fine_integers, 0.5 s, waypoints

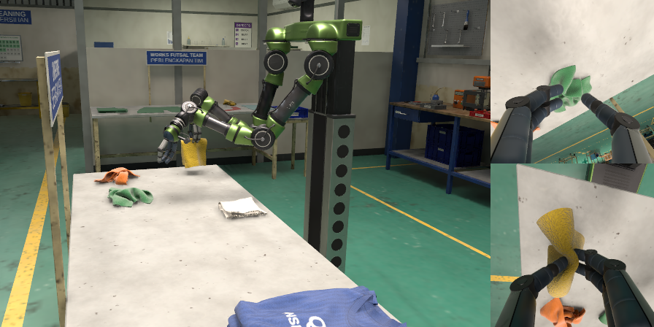R 454 -409 979, 0 10 -99, -24 97 10, 5, tips 0 -14 144, 12 8 146, -12 7 146. L 697 20 987, 38 0 -93, 60 76 24, 27, tips 0 22 146, 12 -22 146, -12 -22 147. Base. Camera 1031 1957 1441, -33 -91 -23, -94 34 1
45411,-40921,97914,-3764,31041,1608,455,0,-1397,14420,1151,805,14611,-1151,731,14575,69714,2034,98723,9647,25985,1845,2668,0,2226,14576,1151,-2150,14647,-1152,-2152,14663,0,0,0

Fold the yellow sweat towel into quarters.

46737,-42744,98016,-4436,30848,864,0,0,879,13235,1151,-1118,13679,-1152,-1139,13646,69732,2042,98707,9647,25985,1846,2635,0,2217,14578,1151,-2137,14645,-1152,-2119,14654,0,10,2
